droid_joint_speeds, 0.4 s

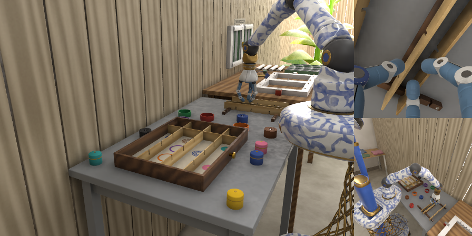R joints 68 49 16 89 -17 44 -119, 342 -438 62, 0 0 -100, 28 96 0, 25, tips 0 -20 146, 18 10 146, -18 10 147. Torso joints 569. Base. Camera 343 1056 458, 22 -92 -32, -97 -23 -2

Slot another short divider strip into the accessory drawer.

[-0.02, 0.09, -0.03, -0.01, -0.02, -0.08, 0.02, 0.87, 0.000, 0.006, -0.002, -0.011, -0.007, -0.006, 0.012, -0.007, -0.003, 0.000, 0.000, 0.000, 0.000]
